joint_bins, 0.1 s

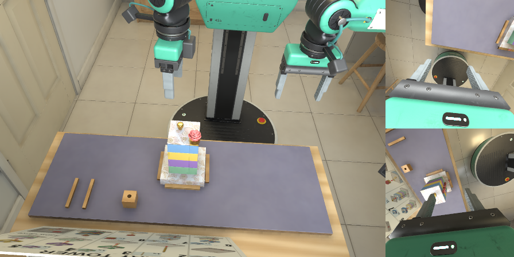R joints 132 34 -127 109 -61 70 154, 540 -171 996, 2 1 -100, -99 11 -2, 70. L joints 96 38 -86 114 97 -95 -101, 505 123 962, 0 0 -100, 3 -100 0, 84. Torso joints 539. Base. Camera 1078 -94 1432, -68 -4 -74, -9 100 3

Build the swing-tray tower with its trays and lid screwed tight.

129 129 128 130 127 127 129 162 128 128 128 128 128 128 128 196 128 128 128 128
